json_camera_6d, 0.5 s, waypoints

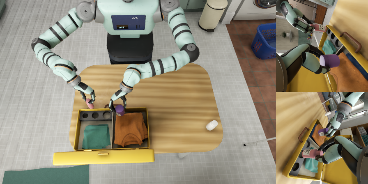R -251 42 901, -11 74 67, 96 25 -13, 13, tips 13 25 104, 18 52 104, 4 50 105. L -93 82 904, 14 84 52, 97 -23 11, 37, tips 12 -16 105, 18 -65 105, 4 -65 105. Base. Camera 981, 1 -46 -89
{"right": {"position": [-0.251, 0.042, 0.901], "rotation": [0.261, -0.626, 0.735, 0.959, 0.253, -0.126], "gripper": 0.013, "thumb": [0.013, 0.025, 0.104], "index": [0.018, 0.052, 0.104], "middle": [0.004, 0.050, 0.105]}, "left": {"position": [-0.093, 0.082, 0.904], "rotation": [-0.217, -0.487, 0.846, 0.966, -0.232, 0.114], "gripper": 0.037, "thumb": [0.012, -0.016, 0.105], "index": [0.018, -0.065, 0.105], "middle": [0.004, -0.065, 0.105]}, "base": [0.000, 0.000, 0.000]}

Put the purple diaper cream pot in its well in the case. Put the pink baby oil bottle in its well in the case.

{"right": {"position": [-0.297, 0.084, 0.915], "rotation": [0.262, -0.622, 0.738, 0.958, 0.256, -0.125], "gripper": 0.000, "thumb": [0.013, 0.037, 0.101], "index": [0.018, 0.046, 0.103], "middle": [0.004, 0.044, 0.103]}, "left": {"position": [-0.174, 0.088, 0.925], "rotation": [-0.202, -0.489, 0.849, 0.972, -0.209, 0.111], "gripper": 0.023, "thumb": [0.014, -0.029, 0.102], "index": [0.018, -0.056, 0.104], "middle": [0.004, -0.062, 0.104]}, "base": [0.000, 0.000, 0.000]}
